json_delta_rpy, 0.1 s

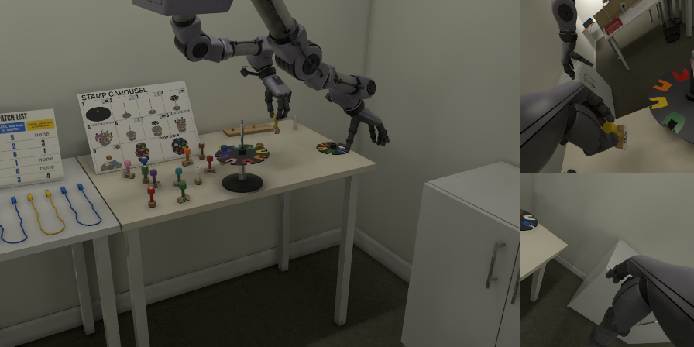R 604 16 991, 0 0 -100, 100 0 0, 96, tips 15 -12 123, 26 105 124, 5 106 125, -16 106 122, -40 102 103. L 471 338 1014, -1 -1 -100, -24 97 -1, 18, tips 15 -31 124, 22 -62 126, 5 -64 125, -12 -42 58, -28 -39 53. Base. Camera -496 -1236 1608, 46 79 -41, 87 -50 1

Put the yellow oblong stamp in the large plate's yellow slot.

{"left": {"position": {"x": -9.3, "y": -15.9, "z": -14.5}, "rotation": {"roll": 0.0, "pitch": 0.0, "yaw": 1.5}, "grip": 0.02}}
